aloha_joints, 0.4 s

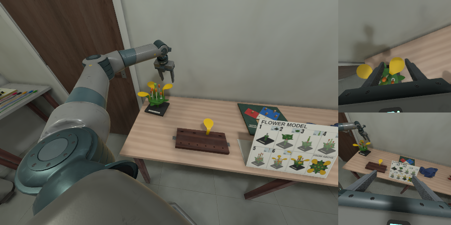R joints 30 100 35 123 -50 84 14, 352 -358 1479, 63 46 -62, 60 -80 2, 128. L joints 91 62 -87 78 -102 75 34, 730 568 1090, 37 10 -92, 30 -96 1, 76. Torso joints 785. Base. Head 39 44. Camera 117 52 1514, 55 45 -70, 63 -77 0
[1.593, 1.080, -1.519, 1.358, -1.785, 1.308, 0.601, 0.59, 0.530, 1.740, 0.617, 2.140, -0.870, 1.463, 0.237, 1.00, 0.785, 0.000, 0.000, 0.000, 0.686, 0.769]

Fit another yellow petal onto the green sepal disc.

[1.615, 0.901, -1.557, 1.151, -1.849, 1.540, 1.122, 0.59, 0.531, 1.739, 0.617, 2.141, -0.869, 1.464, 0.237, 1.00, 0.785, 0.000, 0.000, 0.000, 0.685, 0.769]
